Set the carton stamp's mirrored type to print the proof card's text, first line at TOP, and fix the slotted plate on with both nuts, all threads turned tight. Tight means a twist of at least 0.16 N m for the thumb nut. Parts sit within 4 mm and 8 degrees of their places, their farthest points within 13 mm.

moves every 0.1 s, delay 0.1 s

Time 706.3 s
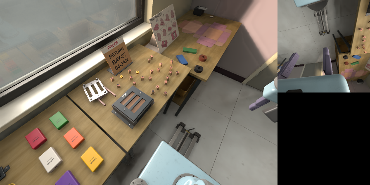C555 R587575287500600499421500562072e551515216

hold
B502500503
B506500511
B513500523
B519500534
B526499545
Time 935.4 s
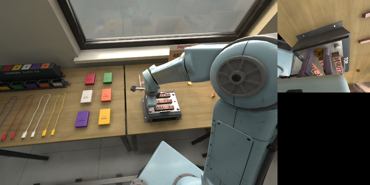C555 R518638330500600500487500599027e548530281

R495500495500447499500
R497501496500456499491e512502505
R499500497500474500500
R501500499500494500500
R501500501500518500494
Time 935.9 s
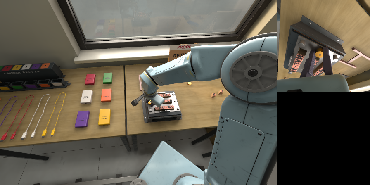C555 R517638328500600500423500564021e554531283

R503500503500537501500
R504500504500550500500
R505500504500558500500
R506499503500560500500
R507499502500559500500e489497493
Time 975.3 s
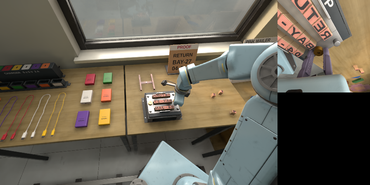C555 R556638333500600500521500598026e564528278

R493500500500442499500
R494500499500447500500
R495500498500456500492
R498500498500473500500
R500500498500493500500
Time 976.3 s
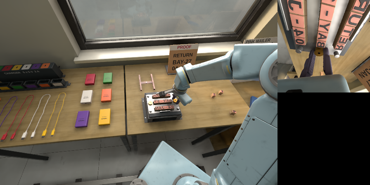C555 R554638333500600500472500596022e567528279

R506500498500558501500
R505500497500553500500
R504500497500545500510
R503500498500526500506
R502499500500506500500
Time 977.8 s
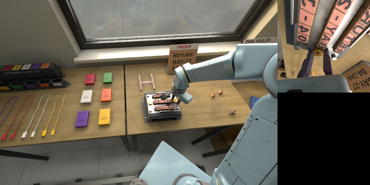C555 R552638333500600500429500570024e571529279

R503500500500518500493
R504500501500537500500
R505500501500550500500
R506500500500557500500
R506500499500559500505
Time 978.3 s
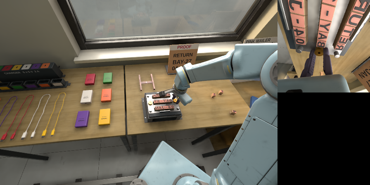C555 R554638333500600500461500592021e568529279

R506500498501559500500
R505500497501553500500e490497497
R504500497501544500500
R503500498501526500500
R502500499500509500500
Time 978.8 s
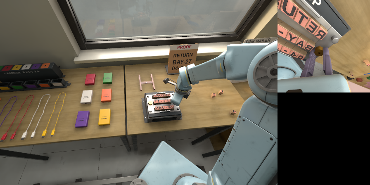C555 R556638332500600500562500579021e561527278

hold
hold
R501500500500499500510
R502500501500496500506
R500500503500480500500
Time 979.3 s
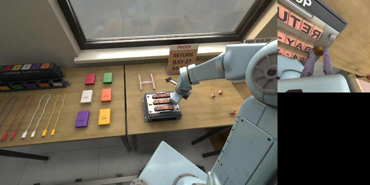C555 R557638332500600500564500576024e561527278

R497500504500463500500
R495500503500450500500
R494500502500443500500
R493500501500441500500
R493500500500442500500
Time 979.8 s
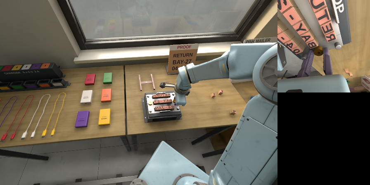C555 R555638333500600500499500600027e566528279

R494500499500447499500
R495500498500456499491
R497500498500473500500
R500500499500494500500
R503500500500517500500e500500499
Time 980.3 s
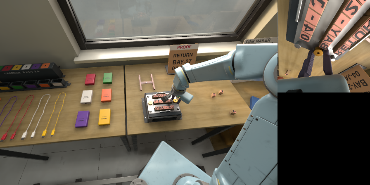C555 R552638333500600500424500565022e571529279

R504500501500537500494
R506500501500550500500
R506500500500557500500
R506500499500560500500
R506500498500559500500
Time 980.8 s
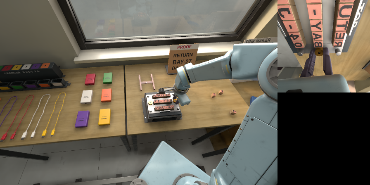C555 R555638333500600500493500600021e565528278

R505500497501553500500
R505500497501544500510
R504500498500527500506
R502500500500507500500
R499500502501483500500e508501501
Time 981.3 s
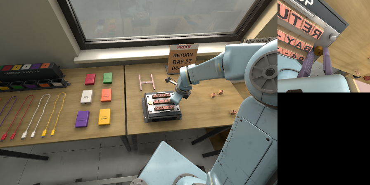C555 R557638332500600500563500578028e560527278

R497500503500463500500
R496500503500450500500
R493500503500444500500
R493500502500441500500
R493500500500442500500
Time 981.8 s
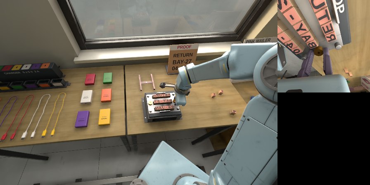C555 R555638334500600500488500599027e567528279

R494500499500447499500
R495500498500456499492
R498501498500473500500
R501500499500494500500
R503500500500518500492
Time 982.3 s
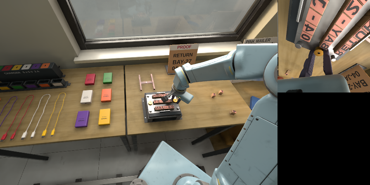C555 R552638333500600500423500564023e571529279

R504500501500537500500e494498499
R505500501500550500500
R506500500500556500504
R507500499500559500500
R506500497500558500500
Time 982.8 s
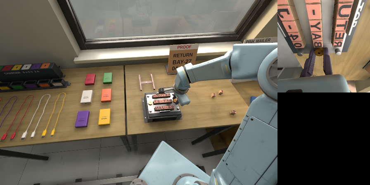C555 R554638333500600500482500598022e567528279

R506500496500554500500
R504500496500545500510
R503500498500527500505
R501500500500507500500
R500500502500482500500
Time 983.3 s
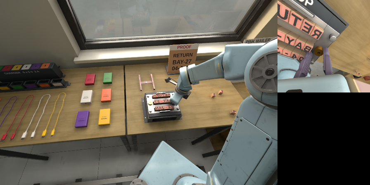C555 R557638332500600500563500578032e560527278

R497500503500463500500e513502502
R496500504500450500500
R494500503500443500500
R493500501500441500500
R493500500500442500500
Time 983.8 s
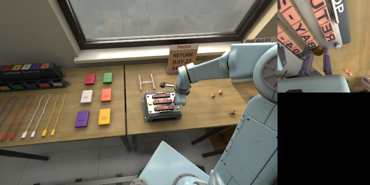C555 R555638334500600500499500600027e566528279

R494500499500447500500
R495500498500456500492
R498500498500473500500
R501500499500494500500
R502500500500518500492
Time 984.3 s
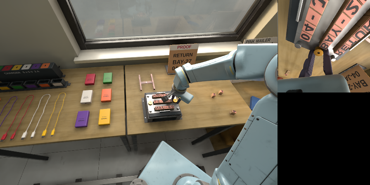C555 R552638333500600500423500564023e572529279

R504500501500537500500
R505500500500550500500e490498499
R506500500500556500504e489497498
R506500499500558500500e486497498
R506500498500559500500e486497497
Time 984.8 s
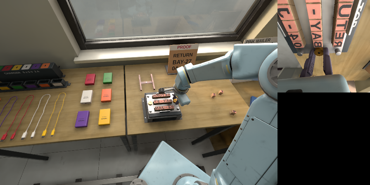C555 R555638333500600500493500600022e566528279

R505500497500554500500
R504500496500544500510
R503500498500526500505
R502500500500506500500
R499500503500483500500
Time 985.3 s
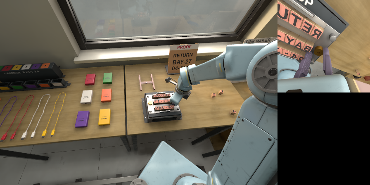C555 R557638332500600500563500578032e561527278

R497500504500463500500
R495500503500450500500
R494500502500444499500
R493500501500440499500
R493500500500442500500
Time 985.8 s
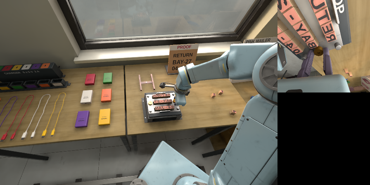C555 R555638333500600500499500600027e566528279

R494500499500448500500e516503502
R495500498500456500491
R498500498500473500500
R501500499500494500500
R503500500500518500492
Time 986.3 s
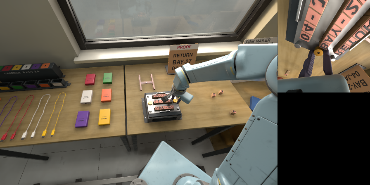C555 R552638333500600500423500564023e572529279

R504500501500537500500
R505500501500550500500
R506500500500556500504
R506500499500559500500
R506500497500559500500
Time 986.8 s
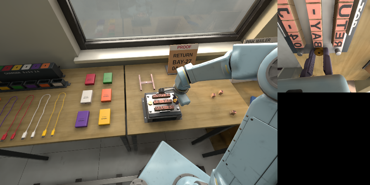C555 R555638333500600500492500600022e565528279

R505500496500554501500e490498497
R504500496500545501500e493498497
R502500497500526500500e495499498
hold
hold
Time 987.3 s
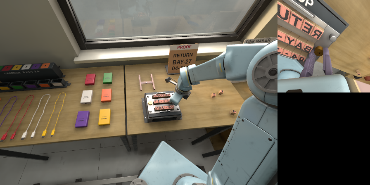C555 R556638332500600500564500577022e561527277

hold
R501500500500499500510
R501500501500496500505
R500500502500481499500
R497500503500463499500
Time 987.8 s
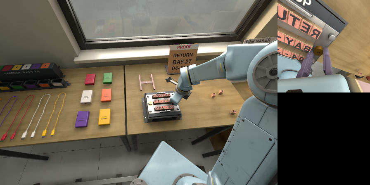C555 R557638332500600500563500578027e561527278

R495500504500450500500
R494500503499443500500
R493500501500441499500
R493500500500442500500
R494500499500447500500
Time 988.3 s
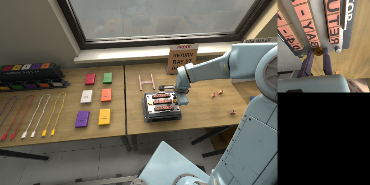C555 R554638334500600500477500597027e567528279

R496500499500455500492
R498500498500474500500
R500500498500494500500
R502500500500517500500e499499499
R504500501500537500492
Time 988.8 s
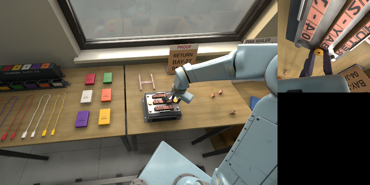C555 R553638333500600500424500565022e572529279

R505500501500550500500
R506500500500557500500
R506500498500559500504
R506500497500559500500
R505500497500554500500
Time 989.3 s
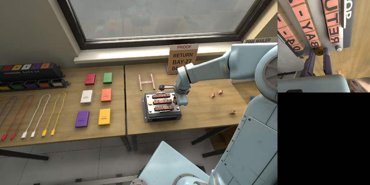C555 R555638333500600500504500600022e565528278

R504500497500545500510e493498497
R503500498500527500505e498499498
R502500500500505500500
R499500502500482500500
R497500504500463500500
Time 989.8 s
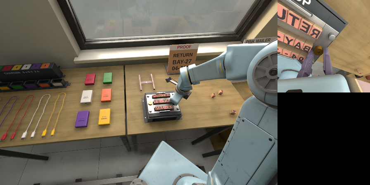C555 R557638332500600500563500578027e561527278

R495500504500451500500
R494500503500444500500
R493500501500441500500
R493500500500441500500
R494500499500447499500
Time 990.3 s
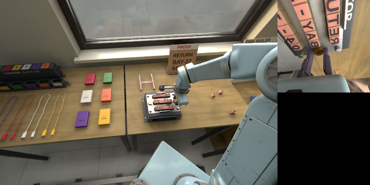C555 R554638334500600500477500597027e568528279

R496500498500455499492
R498500498500474500500
R500500498500494500500
R502500500500518500500
R504500501500537500492e494499500
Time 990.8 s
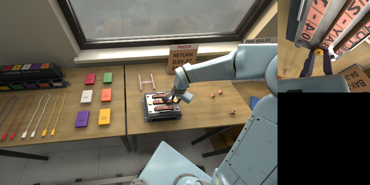C555 R553638333500600500426500568023e571529279

R505500501500549500500
R506500500500556501500
R506500498500559501500
R506500497500559500500
R505500496500554500500
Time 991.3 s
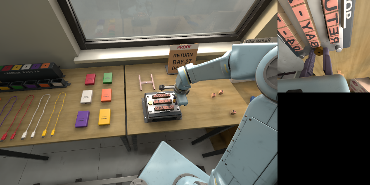C555 R555638333500600500504500600022e566528278

R504500497500545500510
R503500498500527500504
R502500500500506500500
R499500502500484500500
R496500503500467500500
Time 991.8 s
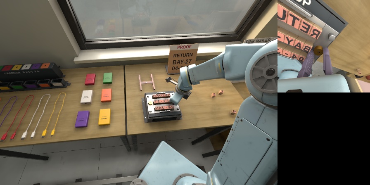C555 R557638332500600500563500578026e561527278

R495500503500457500500e514502502
R494500502500451500500
R494500501500448500500
R493500500500448500500
R494500499500454500500
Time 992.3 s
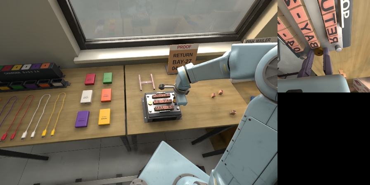C555 R554638333500600500487500599026e567528279

R495500498500461499490
R497500498500477499500
R500500498500496500500
R503500500500519500500
R504500502500540500500
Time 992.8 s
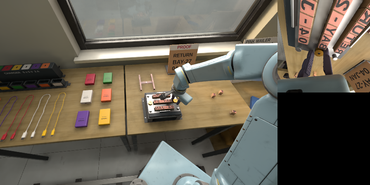C555 R552638333500600500438500578026e570529279

R505500501500552501500
R506500500500557501500e490498499
R506500499500555500500e490498499
R505500499500548500505
R504500500500529500500
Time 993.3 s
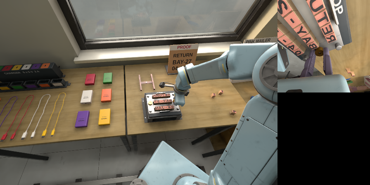C555 R555638333500600500524500597021e564528278

R502500501500507500500
R498500502500481500500
R496500502500460500500
R494500501500448500500
R493500500500444499500
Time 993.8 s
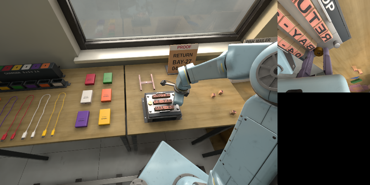C555 R555638333500600500519500598026e564528279

R494500499500446499500
R495500498500451500490
R498500497500471500500
R500500498500494500500
R502500500500519500500
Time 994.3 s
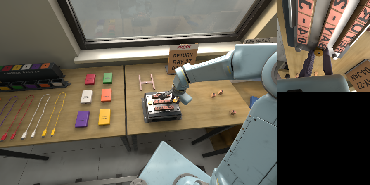C555 R552638333500600500437500578023e570529279

R504500501500540500500e493499499
R505500501500552500500
R505500500500555501490
R505500499500554501500
R505500498500549500500
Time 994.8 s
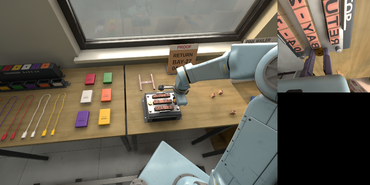C555 R554638333500600500503500600022e565528279

R503500498500530500500
hold
R500500500500502500500
hold
hold
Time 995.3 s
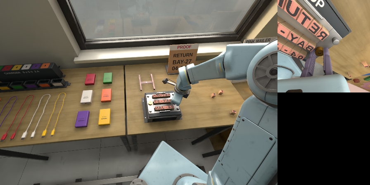C555 R555638333500600500548500588021e562528278

hold
R501500501500500500510
R501500502500500500506
hold
R500500501500497500500
R498500501500480500500
R496500501500461500500
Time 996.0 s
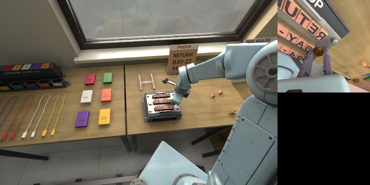C555 R556638333500600500546500589027e562528278

R494500500500449500500
R494500500500445500500e516502502
R494500499500445500500e517502502
R495500498500452500489e513502501
R497500497500470500500
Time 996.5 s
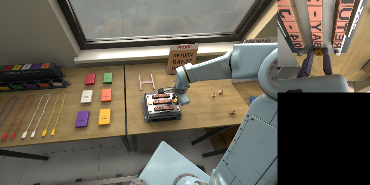C555 R553638333500600500459500591027e569529279

R500500498500489500500
hold
R501500499500504500500
R502500500500521500500
R504500501500540500490
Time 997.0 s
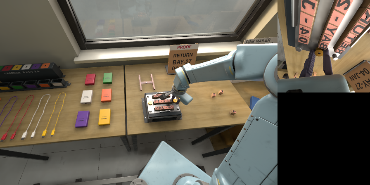C555 R552638333500600500438500578022e571529279

R505500501500553500500
R506500500500557500500
R506500500500555500500
R505500499500551500500e491499498
R503500498500533500490e496499498
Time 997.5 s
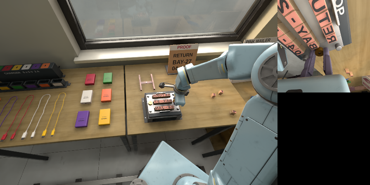C555 R555638333500600500521500598022e564528278

R502500499500513500490
R500500499500503500490
hold
R500500500
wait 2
R500500500500500500510
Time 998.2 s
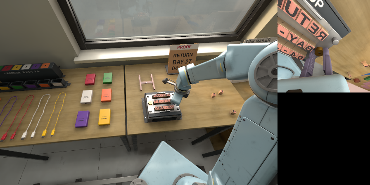C555 R556638333500600500548500588022e563528278

R500500500500500500505
hold
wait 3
R500499500
R500497501
R500492501
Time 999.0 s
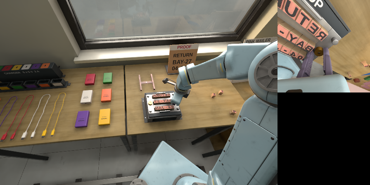C555 R556638333500600500548500588027e563528278

R501486500
R502475500
R506466500500500500508
R518467501
R533474501500500500519
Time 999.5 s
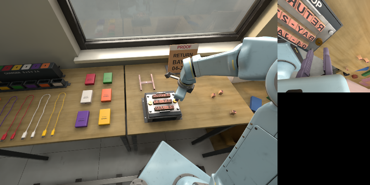C555 R558626333500600500548500588033e563524272

R546483502
R553488501500500500518
R556491502
R555492502500500500515
R550493501
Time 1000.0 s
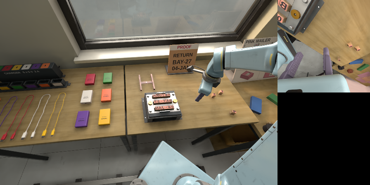C555 R584617334500600500548500588062e570523267

R544493501500500499506
R531495501
R518497501
R508499500
R502500500
